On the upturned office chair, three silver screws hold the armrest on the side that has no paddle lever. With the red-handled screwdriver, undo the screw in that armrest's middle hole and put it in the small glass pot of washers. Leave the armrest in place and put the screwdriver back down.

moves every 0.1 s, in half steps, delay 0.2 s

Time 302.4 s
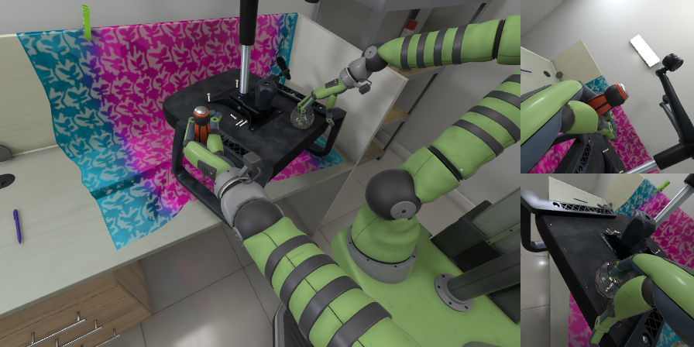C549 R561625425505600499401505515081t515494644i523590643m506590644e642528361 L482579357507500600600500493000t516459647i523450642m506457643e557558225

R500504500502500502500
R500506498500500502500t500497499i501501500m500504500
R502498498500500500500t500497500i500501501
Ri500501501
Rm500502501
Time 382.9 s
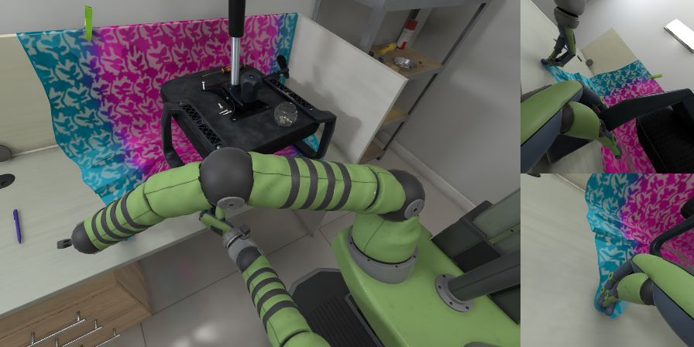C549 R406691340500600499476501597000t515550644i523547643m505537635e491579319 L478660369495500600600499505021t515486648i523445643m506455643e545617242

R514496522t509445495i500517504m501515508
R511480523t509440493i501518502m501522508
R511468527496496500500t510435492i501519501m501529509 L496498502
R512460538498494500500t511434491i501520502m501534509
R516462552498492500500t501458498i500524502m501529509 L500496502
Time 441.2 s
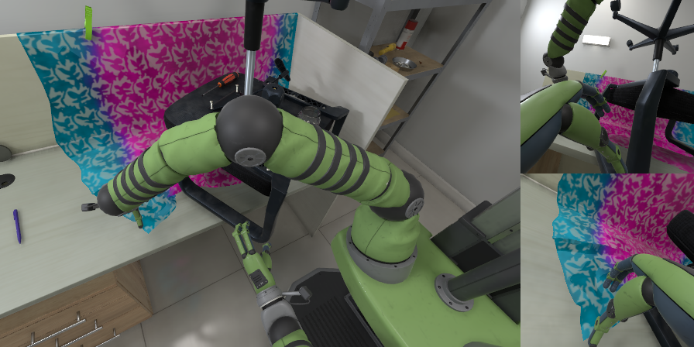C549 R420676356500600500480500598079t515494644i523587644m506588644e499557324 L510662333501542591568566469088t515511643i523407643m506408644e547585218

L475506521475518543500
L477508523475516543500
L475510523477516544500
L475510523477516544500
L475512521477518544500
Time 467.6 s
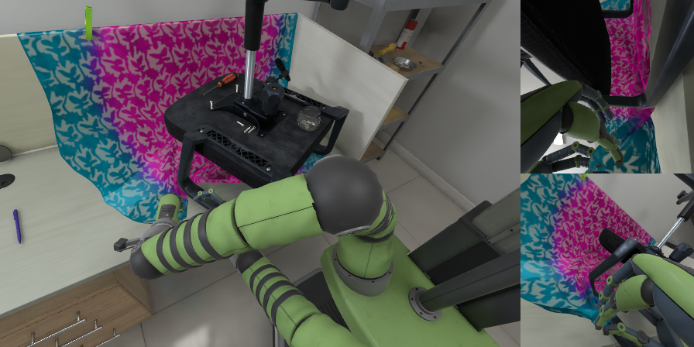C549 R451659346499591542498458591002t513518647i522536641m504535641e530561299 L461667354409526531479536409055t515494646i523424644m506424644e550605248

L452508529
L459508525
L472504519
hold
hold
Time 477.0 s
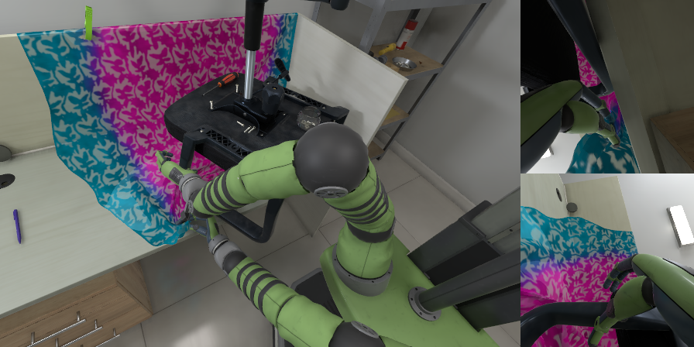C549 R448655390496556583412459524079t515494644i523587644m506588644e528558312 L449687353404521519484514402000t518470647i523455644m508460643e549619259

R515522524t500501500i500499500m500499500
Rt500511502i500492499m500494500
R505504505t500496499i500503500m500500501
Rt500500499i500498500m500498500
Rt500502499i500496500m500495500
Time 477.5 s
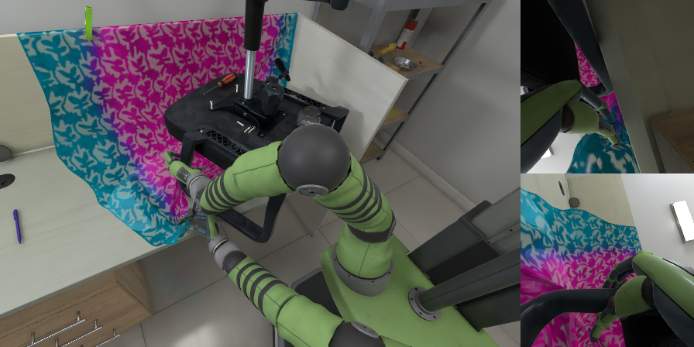C549 R450661396496556583412459524061t515504646i523578643m506582643e523561315 L449687353404521519484514402000t518470647i523455644m508460643e549619259

Rt500504500i500495500m500495500
R502496498t499505501i500495500m500495500
Rt499505500i500495500m500495500
Rm500495500
Rt500505500i500496500m500495500
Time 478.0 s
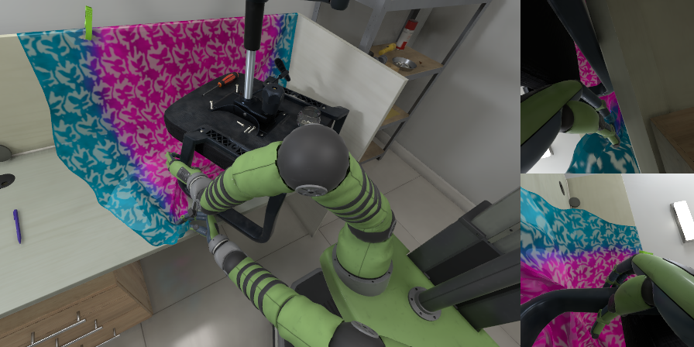C549 R450661396496556583412459524051t515508646i523573644m506575644e523561315 L449687353404521519484514402000t518470647i523455644m508460643e549619259

Rt500499500i500496500m500495500
Ri500496500m500495500
Ri500496500m500495500
Ri500496500m500495500
Ri500496500m500495500
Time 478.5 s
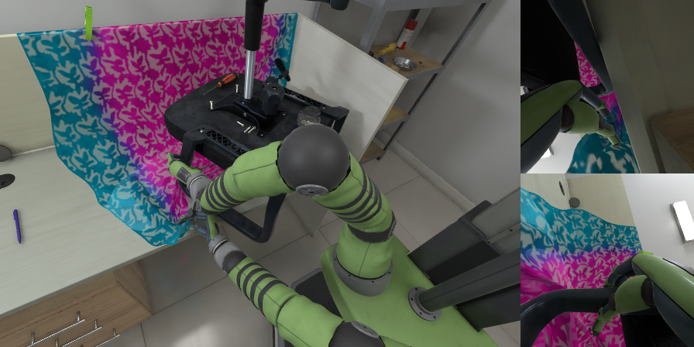C549 R450661396496556583412459524043t515509646i523567644m506567644e523561315 L449687352404521519484514402000t518470647i523455644m508460643e549619259

Ri500501500m500495500
Ri500501500m500495500
Rm500495500
Rt501512501i499492498m500497498
Rt501521502i499487496m500495497
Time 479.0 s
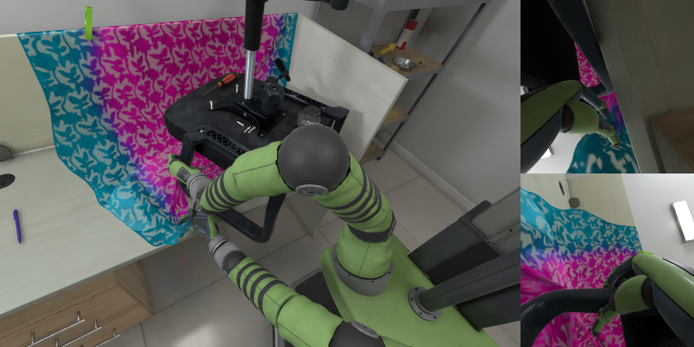C549 R450661396496556583412459524039t515509646i523566644m506560644e523561315 L449687353404521519484514402000t518470647i523455644m508460643e549619259

Rt501518501m500496497
Rt500519501i498486496m500494497
Rt500521500i498484494m500493496
Rt500525500i498482493m500492496
Rt501528499i498480492m500491496
Rt501532498i497478491m500490495
hold
Ri497477491
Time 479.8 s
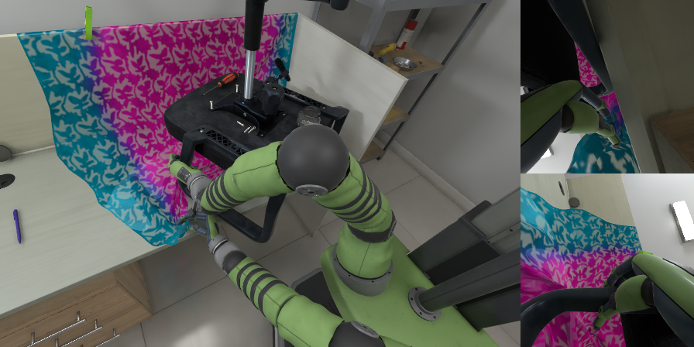C549 R451661396496556583412458523029t515518648i523564643m506559643e523561315 L449687353404521519484514402000t518470647i523455644m508460643e549619259

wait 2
R500492500
R500490500
R500486500
R500482498
R500478498
R500474498
R500470498t501533498i498478492m499491496
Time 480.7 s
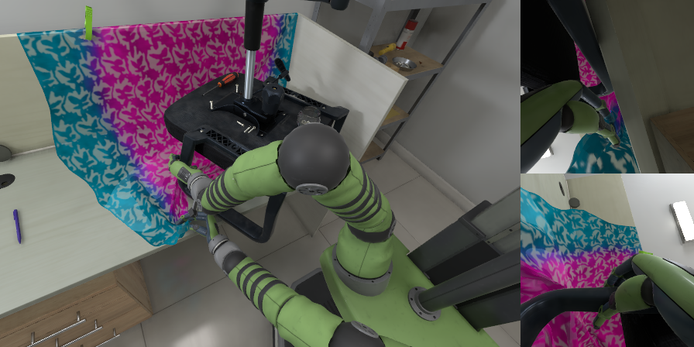C549 R451661396496556583412459523029t516518648i523564643m506559643e524561315 L449687353404521519484514402000t518470647i523455644m508460643e549619259

R500468498
R498466498e512488497
R498466498
R496468498
R496470498
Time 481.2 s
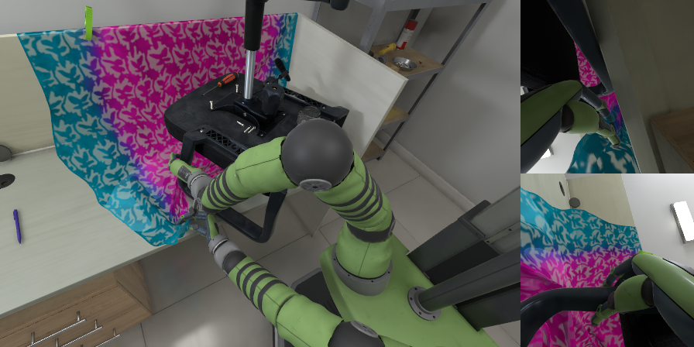C549 R451660397496556583412460523024t521521649i525564644m505556642e525559315 L449687353404521519484514402000t518470647i523455644m508460643e549619259

hold
hold
hold
R496472498
R496468498
R496464498
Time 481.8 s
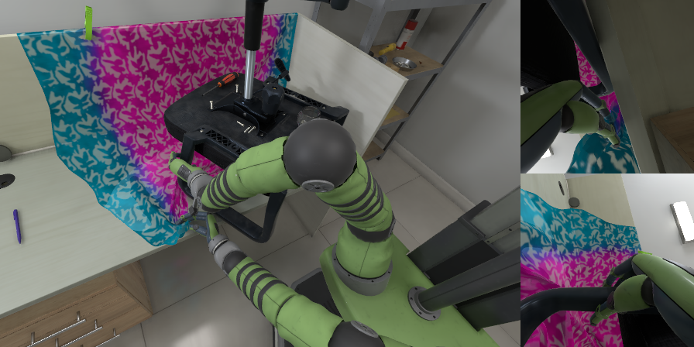C549 R451659397497556583411460523024t521521649i525563644m505555642e525559315 L449687353404521519484514402000t518470647i523455644m508460643e549619259

R496462498
R495448493
R495448493
R495450493
R493460495
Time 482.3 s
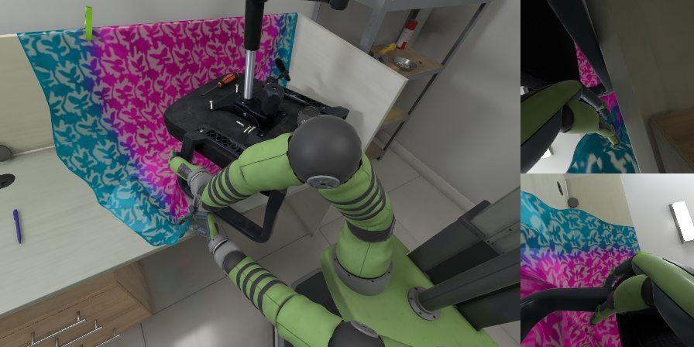C549 R452656396497556583412460523024t522520649i525563644m505554642e527558316 L449687353404521519484514402000t518470647i523455644m508460643e549619259

R492464497
hold
L504496498
hold
hold
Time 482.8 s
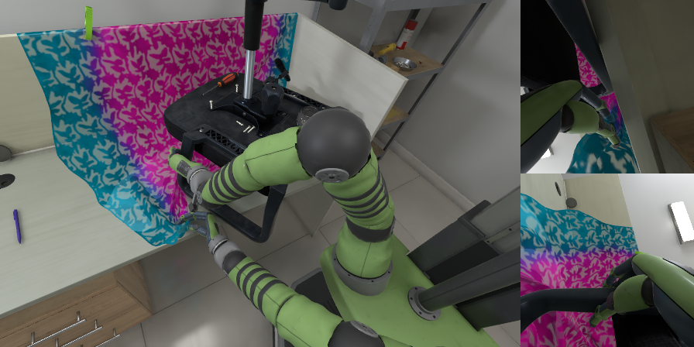C549 R452654396497556583411460523025t522518649i525563644m505554642e529555317 L449687353404521519484514402000t518470647i523455644m508460643e549619259

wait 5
R493480495
R492488497
R492494497
R492500497 L502498498
R496510504504502498500
R499520510507502495500e462542477
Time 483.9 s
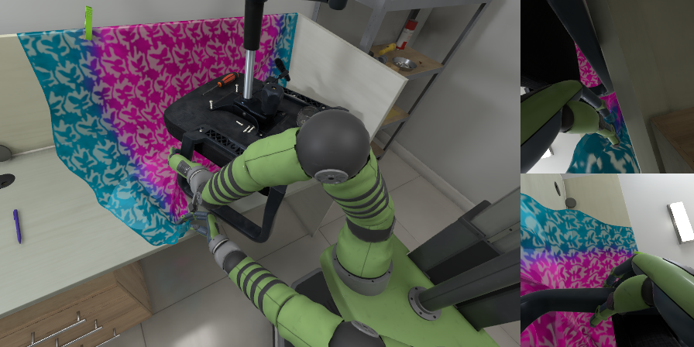C549 R452654396496555583412459523025t521519649i524563644m505555642e528556316 L449687353404521519484514402000t518470647i523455644m508460643e549619259

R500528516511504491500e453552472
R503538523511504489500t498524497i497483493m501497497
R507544527512504487500t499515498i498487495m501498498
R509544529512504487500t501514499 L500498500
R507532525509502491500t503528499i498479492m500495498
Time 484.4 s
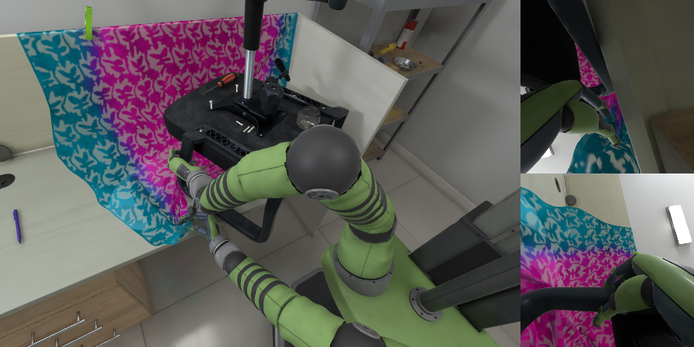C549 R452657397499550586411459522027t514519648i523565644m505557642e523562311 L449687352404521519484514402000t518470647i523455644m508460643e549620259

Rt503529498i498481492m500496498
R502502502t503531495i498481493m500491498
Ri498482494 L502496498
Ri498481494
Rt503527496
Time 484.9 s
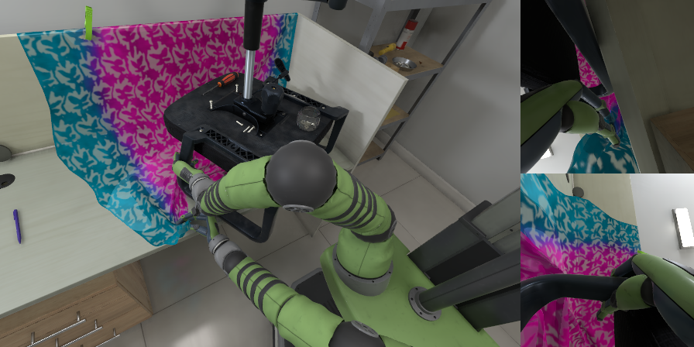C549 R453661401502546589410462521007t514531648i522556641m506549639e519566310 L449687353404521519484514402000t518470647i523455644m508460643e549619259

L502496498
L502496498
hold
R496498498500500498500
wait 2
R498494498
R498490498
R498484496
R500478496
R501472494
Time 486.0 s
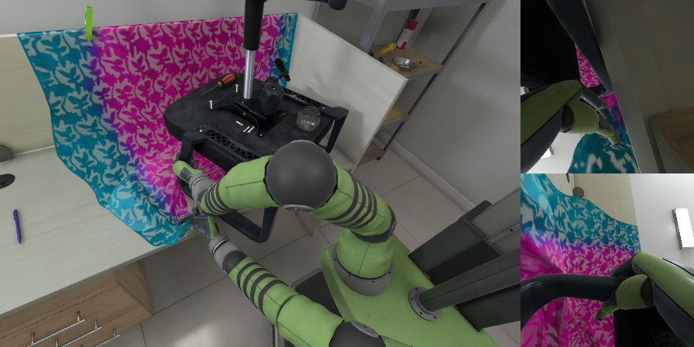C549 R453661401502546589410462522006t514531648i523556642m506548639e519566310 L449687353404521519484514402000t518470647i523455644m508460643e549619259

R501466494
R501462494
R501458492
R501458492
R499460492
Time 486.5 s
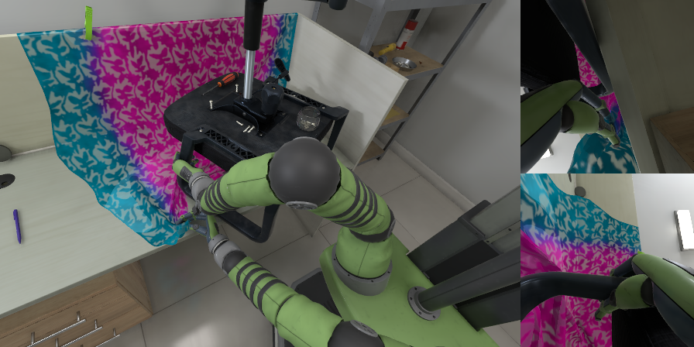C549 R454660401503545589409464521006t517530649i524555642m506547639e520565310 L449687353404521519484514402000t518470647i523455644m508460643e549619259

hold
hold
R497472492
hold
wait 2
R499470494
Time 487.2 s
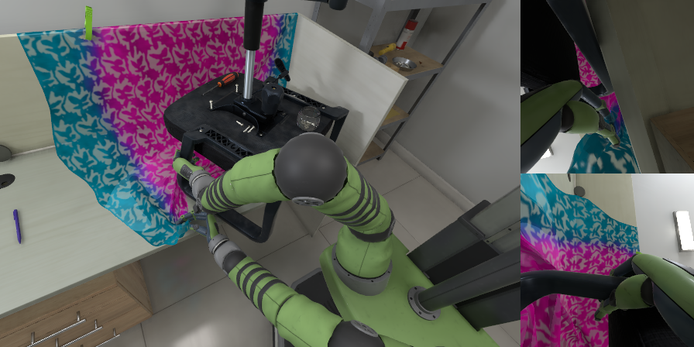C549 R454657401504544590409465521006t517530649i524555642m506547639e522563311 L449687353404521519484514402000t518470647i523455644m508460643e549619259

R499466494
R500460496e515488508
R502458496e519486510
R504454498e521484512
R504454500e524480519
R506452501e523478523
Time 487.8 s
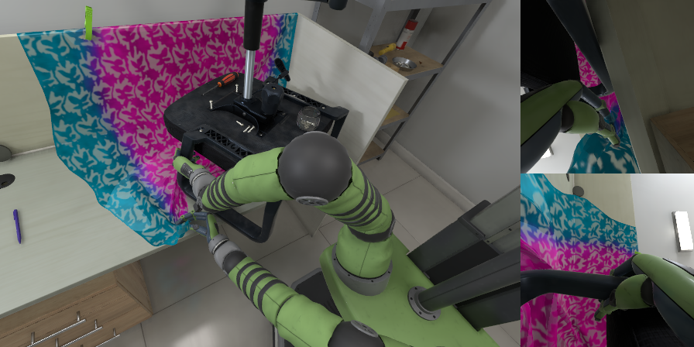C549 R455655401503544590409465521006t517529649i524554642m506547639e524561310 L449687353404521519484514402000t518470647i523455644m508460643e549619259

R504454502e523480525
R504454502e523480525
R504456504e521482525
R504458502e519484524
R504460502e518486522 L504496496
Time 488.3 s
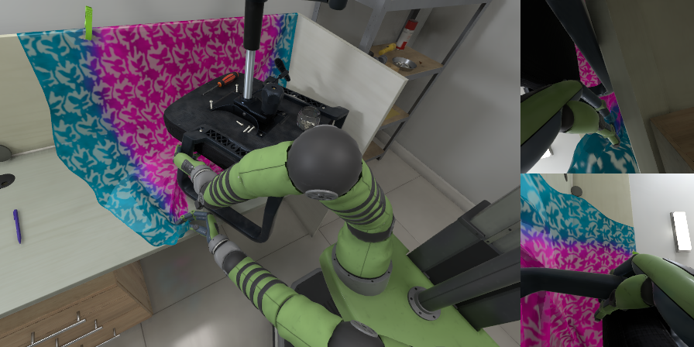C549 R456651402503544590409465520006t518529649i523553641m506547639e527559312 L449687353404521519484514402000t518470647i523455644m508460643e549619259

Re514484522
L504496496
hold
hold
hold
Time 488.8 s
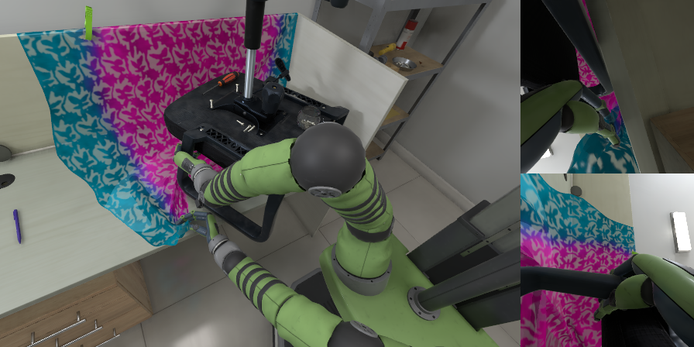C549 R456651402503544590408465520006t518529649i524553641m506547639e528558312 L449687353404521519484514402000t518470647i523455644m508460643e549619259

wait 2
R502464502 L504496498
R502462502
R504458502
R504456502 L502496496
R504454502 L493496487500498502500
R502454502 L481496474500494502500
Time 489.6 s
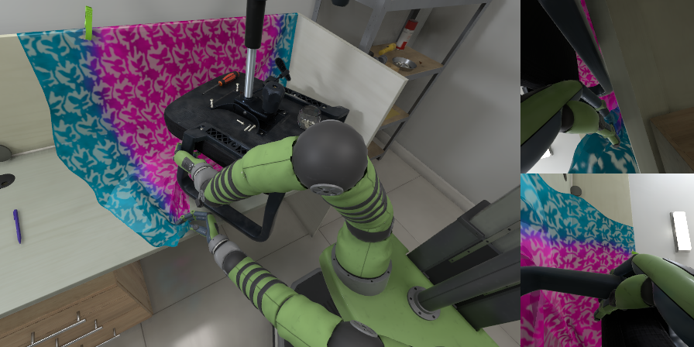C549 R456650402503544590408465520006t518529649i524553641m506547639e529557312 L449687353404521518484514402000t518470647i523455644m508460643e549619259

R502456502 L470496462498492502500
L465496458498492502500
R500464498 L461496455498492500500
L459496457498492500500
L456496461498492500500
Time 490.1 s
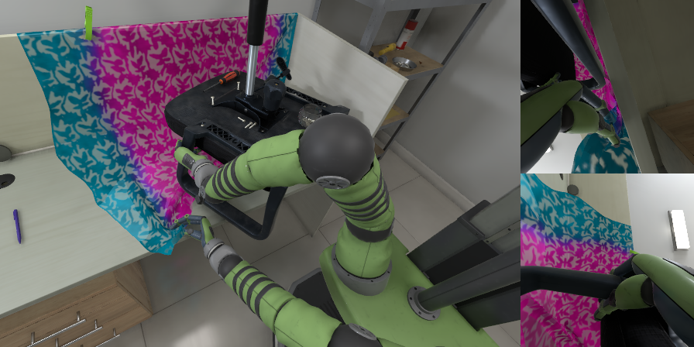C549 R457647403503544590409464521006t518529649i523552641m506546639e531555314 L444687346403521514488513402000t518470647i523455644m508460643e548619257

L452496464498492502500
L449496468498492502500
R501472494 L447496470500490502500
L445494473500490500500
L445496473500490500500
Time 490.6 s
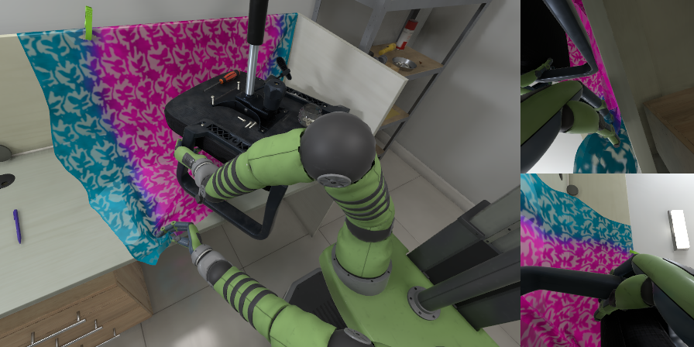C549 R457647403503545590409464521006t518529649i523552641m506546639e531555314 L434687340403521509493511401000t518470647i523455644m508460643e548623257

L443494473498490500500
L443494473498490502500
L445494473498490502500
L451494474
L463492475500492502500
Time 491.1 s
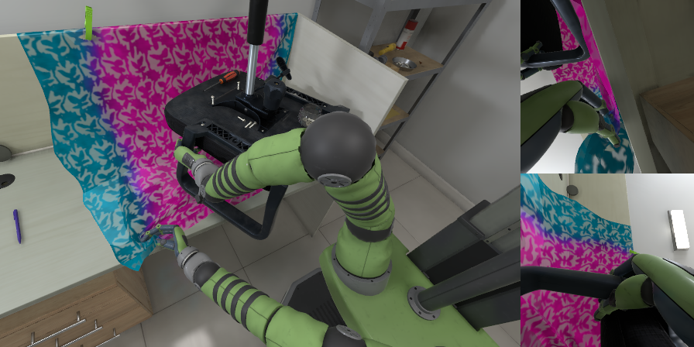C549 R456647403503545590409464521006t518529649i523552641m506546639e531555314 L424687336402522504498510401000t519471647i523455644m508460643e548631259

R504474496
hold
hold
hold
R506474501
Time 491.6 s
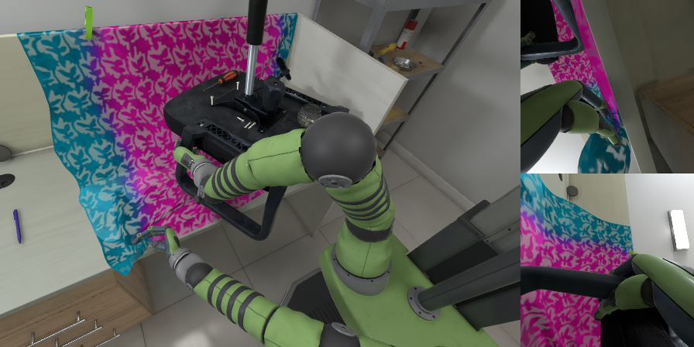C549 R456647402503545589409464520006t518529649i523552641m506546639e531555314 L420688335402522503500511401000t519470647i523455644m508460643e548636261

hold
hold
hold
R502476504498502504500 L497492492
R497476510498504504500 L500492496500498502500
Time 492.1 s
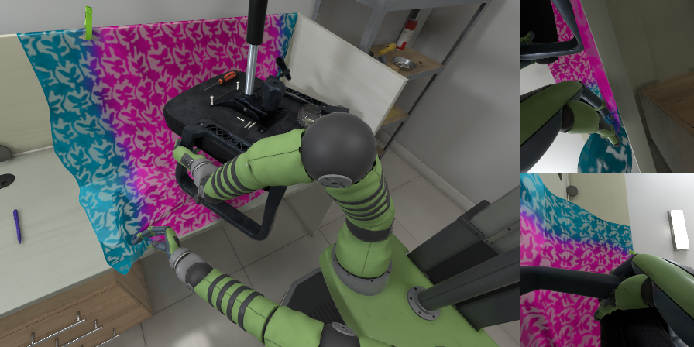C549 R456647403503545589409464521006t518529649i523552641m506546639e531555314 L420687335402522503500511401000t519470647i523455644m508460643e548636261

R492476515498506504500 L504492502
R488476521497508506500 L505492505
R485476524495508505500 L505492507
R480476530498510504500 L507492507
R478476536498512504500 L509492509500500502500
